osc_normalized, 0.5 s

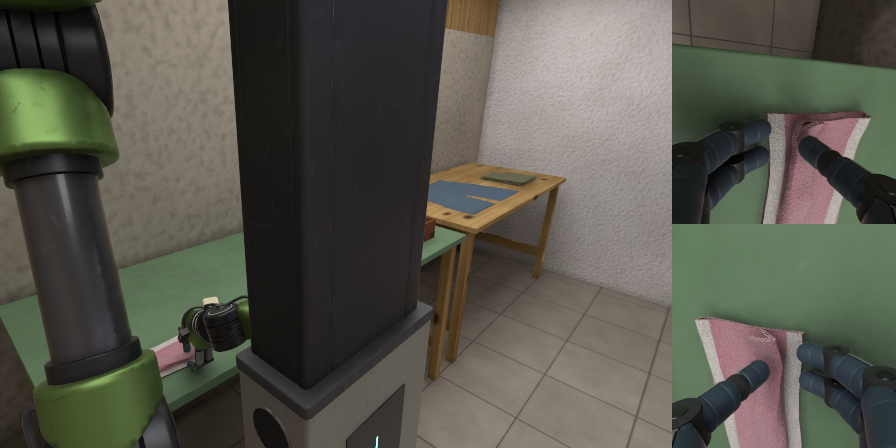R 381 -35 32, 49 -1 -87, -87 2 -49, 21, tips 0 -20 146, 12 18 147, -12 18 146. L 390 182 30, 48 -1 -88, 88 -1 48, 20, tips 0 19 146, 12 -18 147, -12 -18 147. Base. Camera -395 333 665, 62 -70 -35, -75 -67 2

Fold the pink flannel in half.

[-0.206, 0.005, 0.050, -0.001, 0.117, -0.002, 0.60, 0.000, -0.009, -0.003, 0.000, 0.008, -0.001, 0.000, 0.012, 0.000, -0.199, 0.002, 0.046, 0.012, 0.112, 0.001, 0.60, 0.000, 0.011, 0.000, 0.000, -0.011, -0.001, 0.000, -0.009, -0.002, 0.000, 0.000, 0.000]
